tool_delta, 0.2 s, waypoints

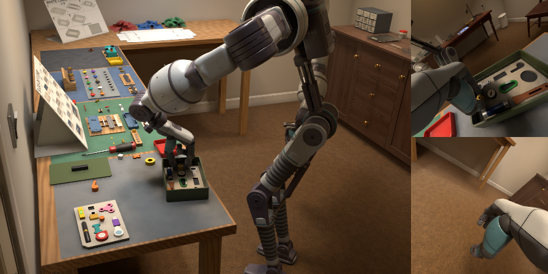R 501 1161 2207, 0 100 1, -8 -1 100, 60, tips 21 18 153, 30 98 155, 6 98 154. L -69 796 1351, 0 100 0, -98 0 -21, 5, tips 22 -39 153, 24 -74 154, 9 -56 79. Base. Camera 1676, 1 45 89, 100 -2 0

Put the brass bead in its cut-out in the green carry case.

R501500500500500498501t501500500i500500500m500500500 L499501500500500500495t501496499i501504499m500500500 B500500500
